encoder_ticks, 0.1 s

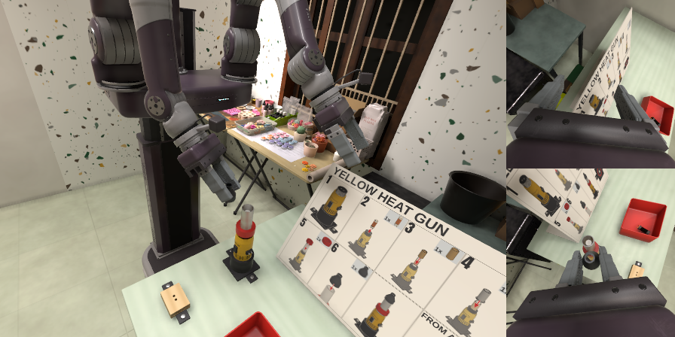R joints -4 7 63 100 146 34 8, 451 -91 1032, 58 35 -74, 53 -85 1, 33. L joints -12 3 63 73 -89 24 -66, 569 173 1125, 65 28 -70, 38 -93 -1, 94. Torso joints 853. Base. Camera 817 -342 1363, -65 55 -52, 60 80 10
2001,2126,2761,3187,3707,2432,2140,33,1909,2088,2763,2884,1040,2324,1295,94,853,0,0,2048

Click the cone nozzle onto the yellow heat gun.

1986,2124,2756,3186,3714,2426,2148,0,1910,2088,2763,2883,1040,2323,1295,94,853,0,0,2048
